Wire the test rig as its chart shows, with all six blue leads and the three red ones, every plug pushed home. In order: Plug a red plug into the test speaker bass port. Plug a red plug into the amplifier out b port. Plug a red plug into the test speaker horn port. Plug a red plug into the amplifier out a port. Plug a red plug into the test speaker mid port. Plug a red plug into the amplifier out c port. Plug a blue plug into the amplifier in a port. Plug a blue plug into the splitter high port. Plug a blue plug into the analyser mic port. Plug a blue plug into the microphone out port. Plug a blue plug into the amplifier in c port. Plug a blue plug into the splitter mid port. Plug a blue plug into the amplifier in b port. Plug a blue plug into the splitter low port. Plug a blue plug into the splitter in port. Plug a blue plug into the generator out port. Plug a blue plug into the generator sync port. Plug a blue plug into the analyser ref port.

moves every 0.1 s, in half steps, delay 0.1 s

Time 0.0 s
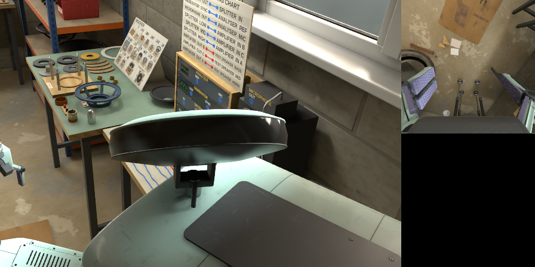C532 R376691463500600500560500580120e404652380

hold
B501501499
B505503496
B511506491
B517509486
B523512481
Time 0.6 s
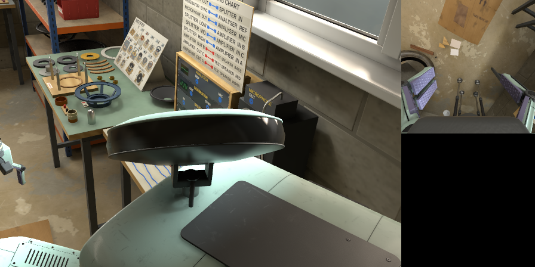C532 R376690465500600500561500579120e402652382

B528515477
B533518473
B538520469
B542522466
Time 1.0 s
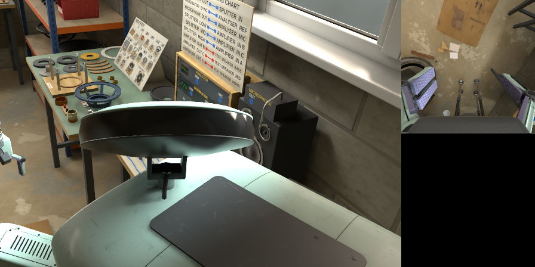C532 R371691478500600500566500575120e392652393

B547524462
B551526458
B554527456
B558529452
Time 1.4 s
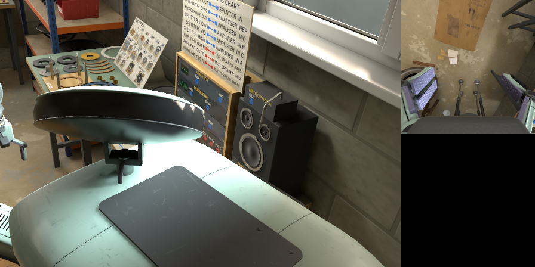C532 R364691499500600500574500568120e376652412

B561531451
B564532448
B565532448
B567533445
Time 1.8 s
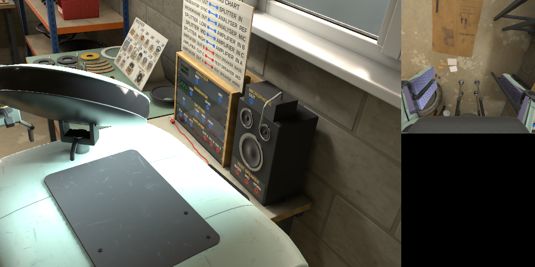C532 R360691527500600500583500556120e359652440

B567534446
B569535443
B569534444
B569534444
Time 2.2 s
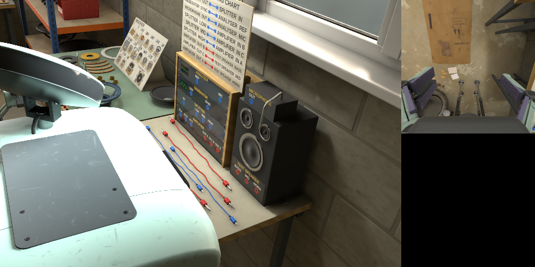C532 R359691560500600500591500542120e345652473

B567533446
B565532447
B563531449
B562531449
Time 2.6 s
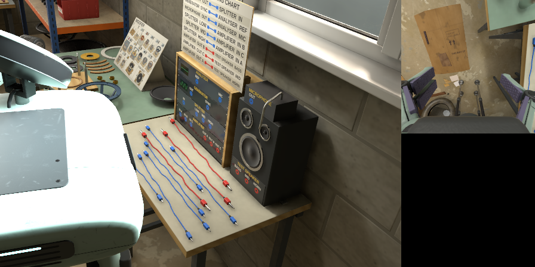C532 R364691592500600500596500527120e336652509

B558530453
B555529455
B552527458
B548524461
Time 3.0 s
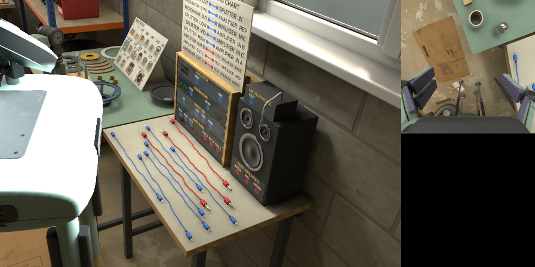C532 R373691619500600500599500513120e333652541

B543522465
B538520468
B534518471
B530516476
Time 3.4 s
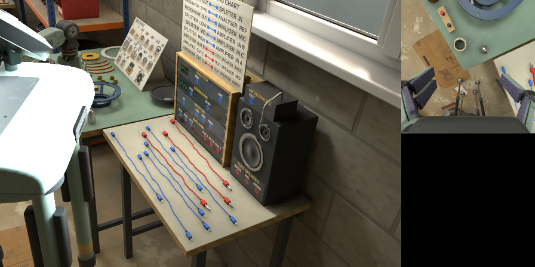C532 R382691639500600500600500503120e334652565

B524513481
B518510485
B512507489
B507504494
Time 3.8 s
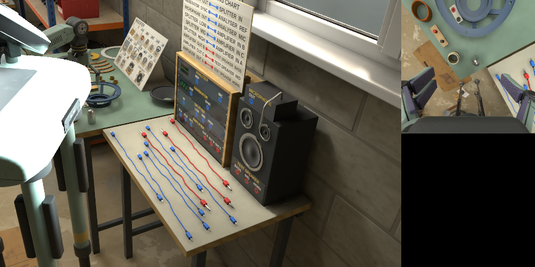C532 R388691650500600500600500497120e336652579

B503502496
B500503493
B499506484
B500510473
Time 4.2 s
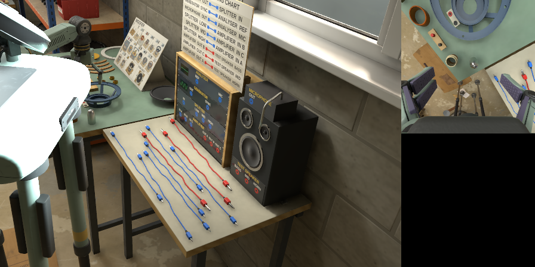C532 R390691652500600500600500495120e337652582

B500513463
B500516455
B500519448
B501522440
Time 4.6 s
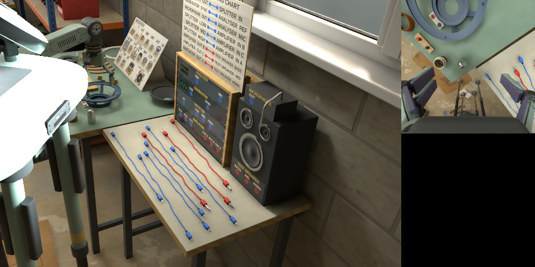C532 R404691650500600500599500485120e344652586

B501524434
B501526429
B500527424
B501529419
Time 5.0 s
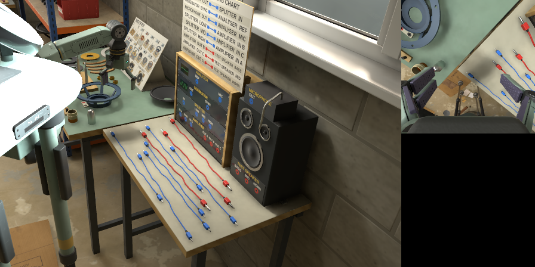C532 R430691645500600500594500467120e360652593

B501530417
B501530419
B501529419
B501528421
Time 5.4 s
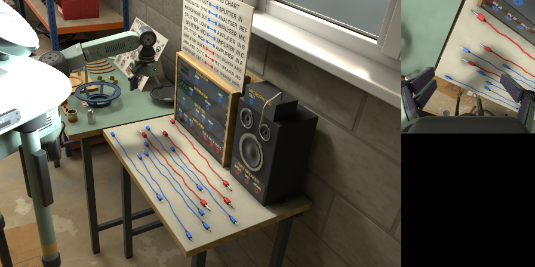C532 R461691630500600500584500446120e380652597

B501528421
B501527426
B500525432
B500523437
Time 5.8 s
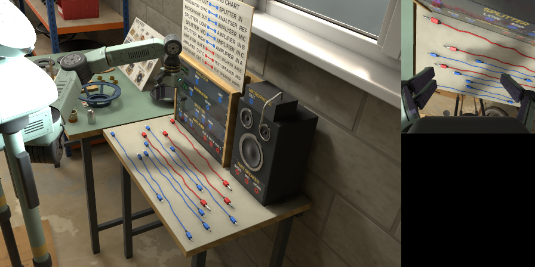C532 R487691610500600500570500428120e400652596

B500520444
B500517451
B500514459
B500511469
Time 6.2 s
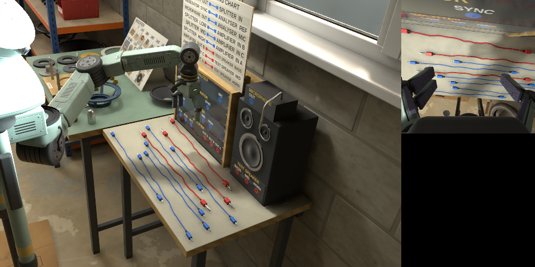C532 R502691592500600500557500418120e415652592

B500508479
B500504489
hold
hold
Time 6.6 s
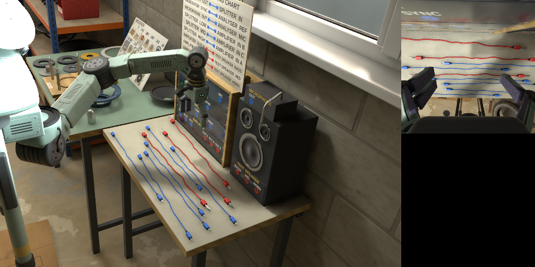C532 R508691584500600500551500414120e420652590

hold
hold
hold
R502500493499500498500
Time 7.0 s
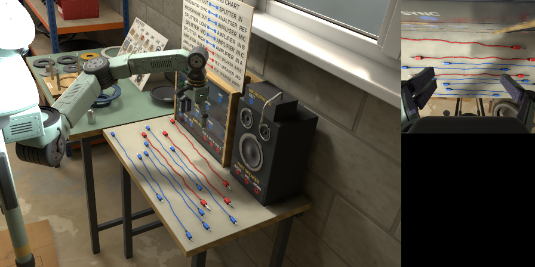C532 R508691584500600500551500414120e420652590

R508500483497500497500
R510502470492498494500e498498501
R515502456489498491500e496496501
R518500445487498489500e496500501
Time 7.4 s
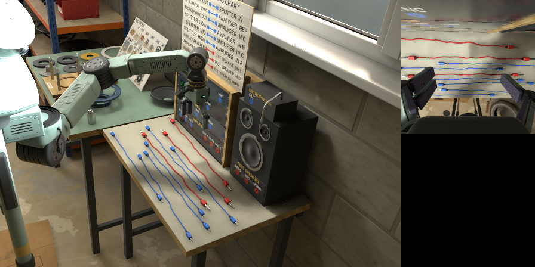C532 R509691579503600496552495415120e420652590

R520498430482496487500e496500501
R522498415475494486500e494500502
R518494403471492485500e492496502
R514488390467492486500e490496503
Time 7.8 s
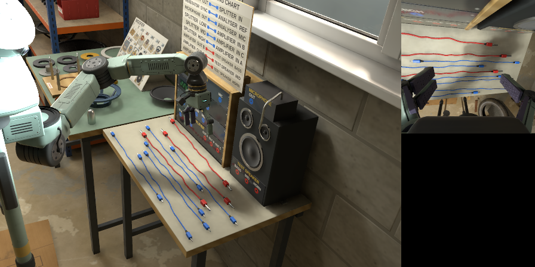C532 R514691564513598483553479418120e419652590

R511484376461490488500e490498503
R503476364456486492500e490500503
R496470354451484495500e488500503
R486460350446482499500e487498504
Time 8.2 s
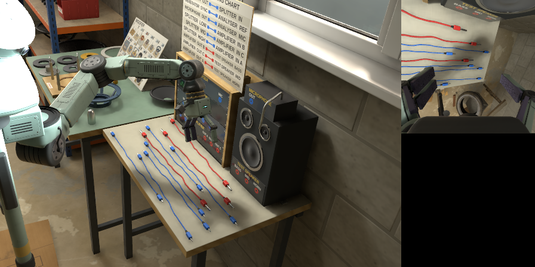C532 R515687537522588458558454433120e418651590

R475452347441480504500e485500504
R464446346437478514500e485500504
R457440350433476521500e487502504
R452436362432474530500e485504506
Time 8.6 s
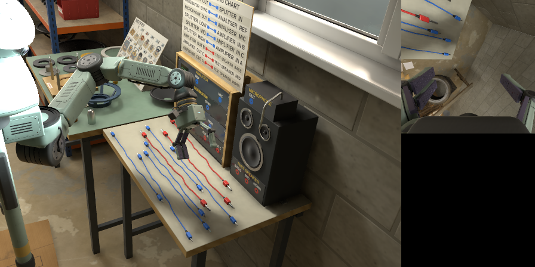C532 R510677505527566430569436466120e415649590

R452432374429470537500e483504507
R462434396429466543500e483502505
R481440426431460549500e483504505
R503446458433456550500e483508507
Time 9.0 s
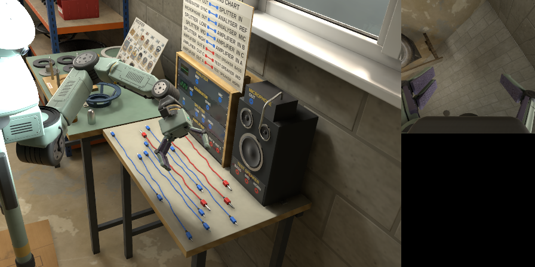C532 R502664481532535412587453513120e412648591

R529454492433450550500e481506507
R559464531435442550500e479504506
R582478570438436547500
R598488609439428542500
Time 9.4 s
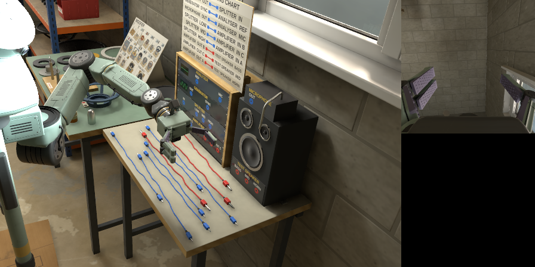C532 R510655482558510419581502558120e408648592

R602500646442422537500
R595512675443418533500
R582522695440414530500e478500504
R560532703433414529500e482496501
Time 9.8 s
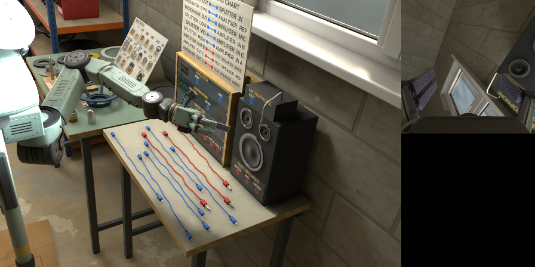C532 R530655512591503459535549580120e403648593

R534538700425412528500e487494499
R508546674412414527500e498494499
R486552625405422525500e510494497
R475552572401432524500e521490494
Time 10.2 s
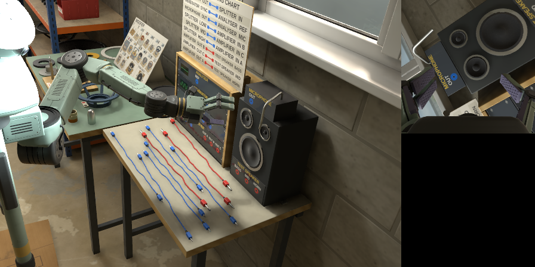C532 R535664550598515512481588543120e400648593

R468550519402442522500e529488492
R465544481408450520500e535488490
R461542457416456520500e535490490
R454538442423460522500e535494490
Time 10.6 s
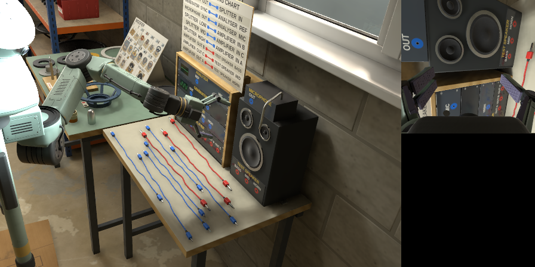C532 R528674553585545528465588467120e405647592

R450534433430460524500e536490488
R445530430437462526500e532492489
R440526428443464527500e530494489
R437520433451466526500e526494490
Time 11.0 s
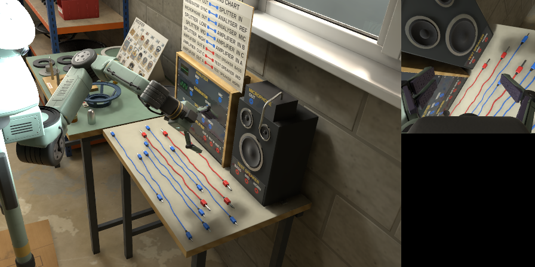C532 R517681539568570521469554422120e411646590

R433516434456468529500
R433512438463470529500
R437508445468474528500
R438504449473476529500
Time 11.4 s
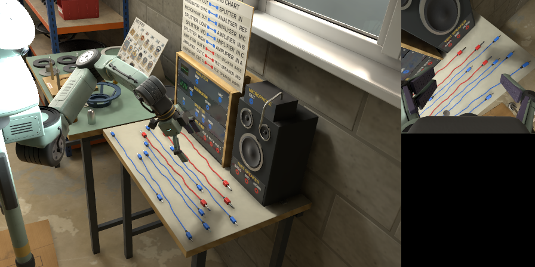C532 R503684526549586512482523404120e416645588

R439500455477478527500
R445498461482480524500e519498493
R451496468485484521500e517502495
R457496473489486520500e515500496
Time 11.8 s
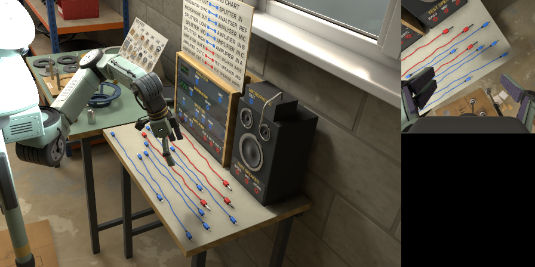C532 R491684517532595504495506400120e419644587

R465496479492490515500e511500495
R474496482495492512500e509498495
R480496489496494509500e507500496
R490498493
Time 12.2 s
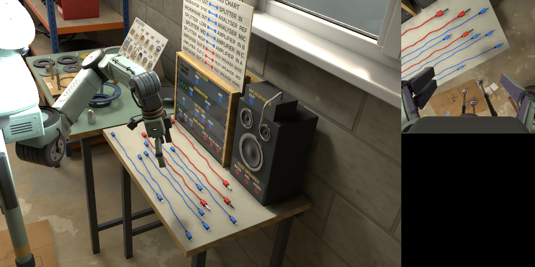C532 R484684513523597502502501400120e422644586

R495500497499500502500
hold
hold
R513510509500506500460
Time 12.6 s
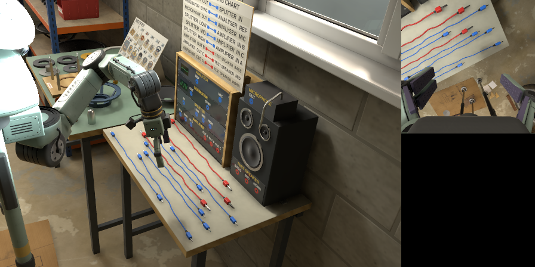C532 R483683513521598501503500400120e422644586

R526520518500514500460
R543532527500524500460
R554538535500532500460
R560542541502536499460e512552513
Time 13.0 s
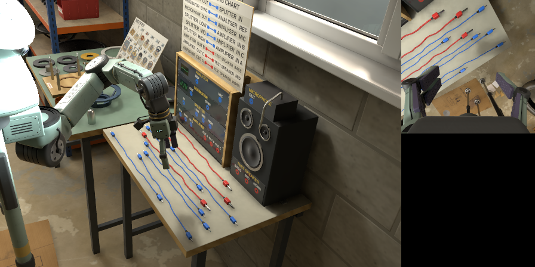C532 R489688517521598498490500400103e424649587

R565544544502538499460e512550511
R564544542501536498460e512546507
R564546542501538498460e514546504
R562546543501536498460e515544502
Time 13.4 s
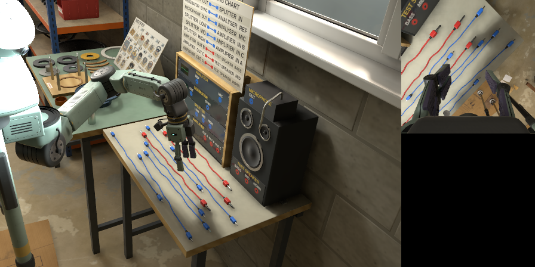C532 R503698526520598493464501407066e427660589

R565546544501538498463e518542499
R564544542501538498500e520538496
R565546544501538498500e521536494
R564546542501536498500e523532492
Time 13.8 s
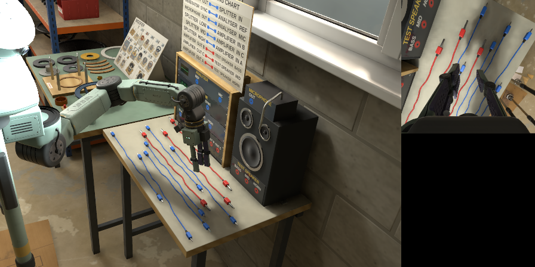C532 R516707535517598488440501420030e431669589

R565546544501536498500
R562546543501536498500
R561546541501536498500
R554540537501532496500
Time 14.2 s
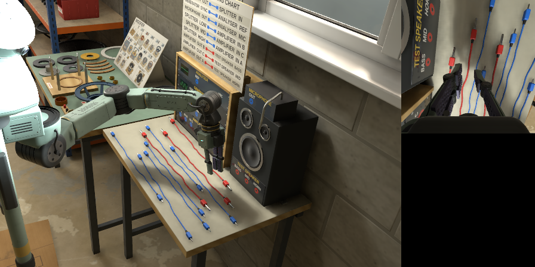C532 R529717544514598484421502439025e437676586

R546534531501528496500
R534524524501520498500e521504488
R525516516501514498500
R513508509
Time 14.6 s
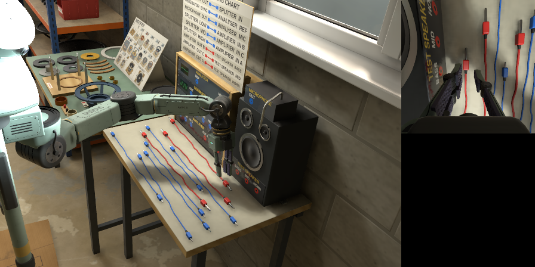C532 R537724550512598482411503455025e443680582

hold
R500500500502500499500
hold
hold
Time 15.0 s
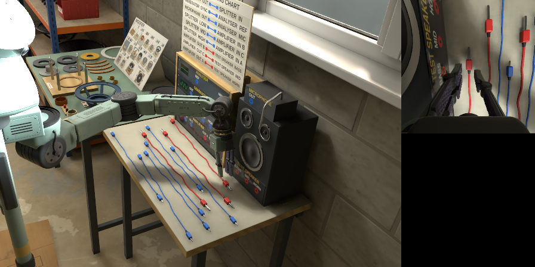C532 R539725550513598482410504456025e444680582

R500512500497498503500
R501524498495496505500
R501528498
R499526498
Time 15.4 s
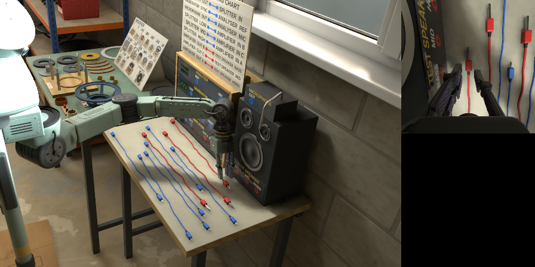C532 R539728550511598480411501455025e445681581

R500522500498500501500
R500520500
R500512500500500500500
hold
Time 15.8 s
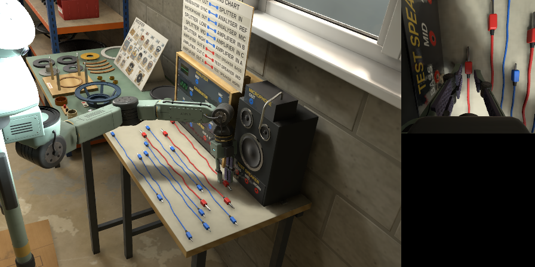C532 R539732550510597480411500455025e445684581

hold
R500500500500500500476
hold
hold
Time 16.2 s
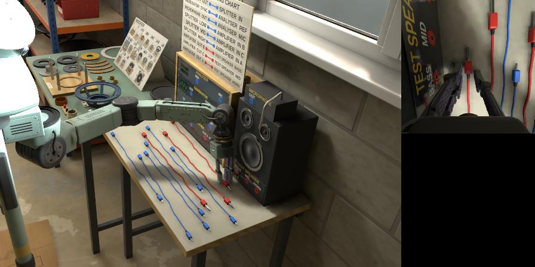C532 R539732550510597480411500455021e445684581

hold
hold
hold
hold
